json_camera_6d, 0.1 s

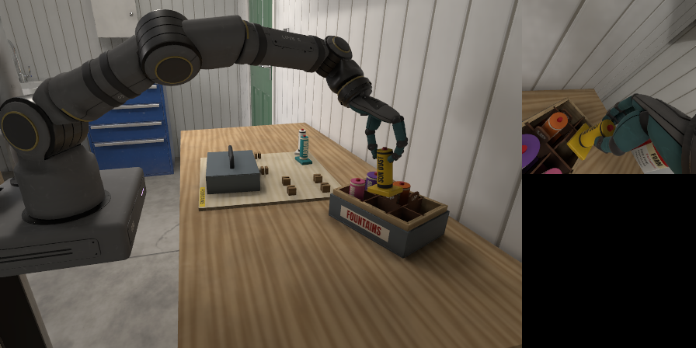R 234 -38 595, 13 95 27, 59 15 -79, 23, tips 12 21 104, 18 57 105, 3 56 106. Base. Camera 370, -1 -92 -39
{"arm": {"position": [0.234, -0.038, 0.595], "rotation": [0.795, -0.262, 0.547, 0.593, 0.148, -0.791], "gripper": 0.023, "thumb": [0.012, 0.021, 0.104], "index": [0.018, 0.057, 0.105], "middle": [0.003, 0.056, 0.106]}, "base": [0.000, 0.000, 0.000]}

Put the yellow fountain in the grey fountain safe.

{"arm": {"position": [0.235, -0.030, 0.601], "rotation": [0.798, -0.248, 0.549, 0.591, 0.142, -0.794], "gripper": 0.009, "thumb": [0.012, 0.026, 0.103], "index": [0.017, 0.053, 0.104], "middle": [0.003, 0.054, 0.105]}, "base": [0.000, 0.000, 0.000]}
